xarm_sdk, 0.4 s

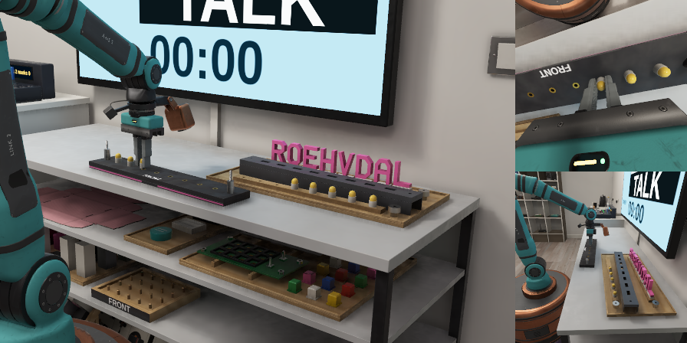R 371 290 40, 0 0 -100, -44 90 0, 15. Base. Camera 14 -1197 416, 40 88 -25, 91 -41 3
arm.set_servo_cartesian([371.2, 289.6, 39.7, -179.9, 0.0, -153.7])
arm.set_gripper_position(119)
base.move(0.0, 0.0, 0.0)

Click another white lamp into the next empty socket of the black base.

arm.set_servo_cartesian([371.3, 289.8, 37.7, -180.0, -0.1, -153.7])
arm.set_gripper_position(4)
base.move(0.0, 0.1, 0.0)
